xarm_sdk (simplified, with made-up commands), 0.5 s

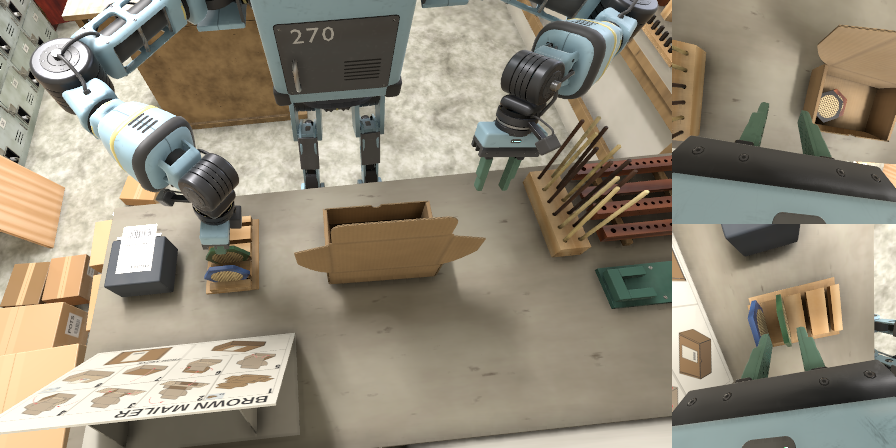R 480 -274 133, 0 -20 -98, -100 -2 0, 34. L 438 276 196, 35 -10 -93, -2 -99 10, 40. Base. Camera 838 -39 840, -47 0 -89, 8 100 -4
right.set_servo_cartesian([480.3, -274.0, 133.2, 179.8, -11.8, -88.7])
right.set_gripper_position(265)
left.set_servo_cartesian([437.5, 276.2, 196.0, 173.8, -20.5, 1.0])
left.set_gripper_position(311)
base.move(0.0, 0.0, 0.0)

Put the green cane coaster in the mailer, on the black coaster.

right.set_servo_cartesian([480.3, -284.4, 80.9, 179.8, -12.2, -89.1])
left.set_servo_cartesian([437.6, 276.4, 195.8, 173.8, -20.5, 1.0])
